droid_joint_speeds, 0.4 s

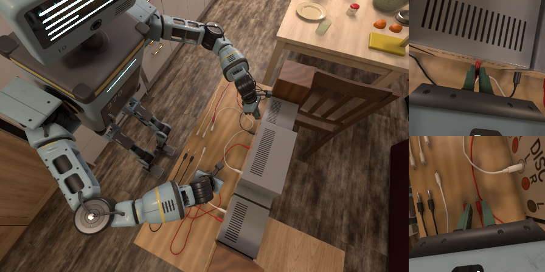R joints 99 34 -87 79 100 -60 -52, 574 -117 40, 0 50 -87, 100 -1 -1, 22. L joints 92 40 -77 85 49 -66 50, 654 255 46, 49 1 -87, 2 -100 0, 10. Torso joints 399. Base. Camera 641 -306 844, -21 39 -90, 90 43 -2

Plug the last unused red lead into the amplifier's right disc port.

[-0.07, 0.11, 0.03, 0.01, 0.00, 0.01, -0.10, 0.83, 0.00, 0.00, 0.00, 0.00, 0.00, 0.00, 0.00, 1.00, 0.000, 0.000, 0.000, 0.000]
